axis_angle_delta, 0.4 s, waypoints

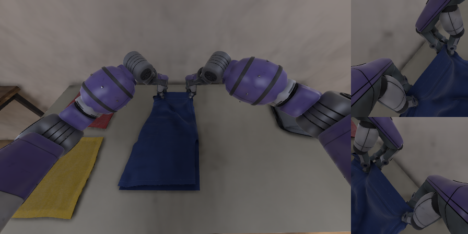R 614 -71 884, 3 0 -100, 93 37 3, 0, tips 17 39 124, 22 54 127, 3 48 126, -13 47 122. L 614 61 885, 3 0 -100, -93 38 -3, 0, tips 17 -36 124, 22 -53 126, 4 -50 127, -13 -47 121. Base. Head 0 52. Camera 174 0 1263, 62 0 -78, 0 -100 0

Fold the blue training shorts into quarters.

right position: -2.8 -0.1 3.0; rotation: 0.03 -1.00 -0.01 1.7; thumb: 0.4 3.8 -2.1; index: -0.4 -3.0 -1.5; middle: 0.3 -1.3 -0.8; ring: 0.0 0.0 0.0
left position: -2.8 0.1 2.9; rotation: -0.07 -1.00 0.02 1.6; thumb: 0.4 -4.2 -2.3; index: -0.4 2.9 -1.5; middle: 0.1 1.5 -0.8; ring: 0.0 0.0 0.0
base: 0.0 0.0 0.0
